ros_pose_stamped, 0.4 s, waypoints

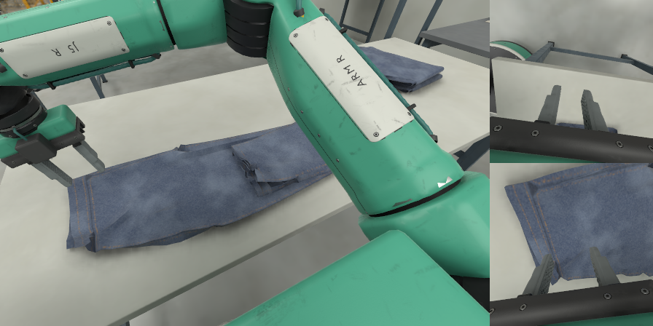R 516 123 923, -1 -16 -99, 2 -99 16, 52. L 448 371 934, 5 0 -100, 100 1 5, 30. Base. Head -26 46. Camera 127 -33 1241, 63 -30 -72, -43 -90 0
right_pose: {position: {x: 0.5159, y: 0.1234, z: 0.9226}, orientation: {x: 0.997, y: 0.008, z: -0.003, w: 0.082}}
right_gripper: {position: 0.0521}
left_pose: {position: {x: 0.4476, y: 0.3707, z: 0.9344}, orientation: {x: 0.704, y: 0.710, z: 0.019, w: 0.016}}
left_gripper: {position: 0.0298}
base: {forward: 0.0000, left: 0.0000, turn_left: 0.000}
head: {pan: -0.450, tilt: 0.800}

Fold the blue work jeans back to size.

right_pose: {position: {x: 0.5219, y: 0.1682, z: 0.8835}, orientation: {x: 0.999, y: 0.008, z: -0.002, w: 0.049}}
left_pose: {position: {x: 0.4476, y: 0.3706, z: 0.9345}, orientation: {x: 0.704, y: 0.710, z: 0.019, w: 0.016}}
base: {forward: 0.0001, left: 0.0001, turn_left: 0.000}
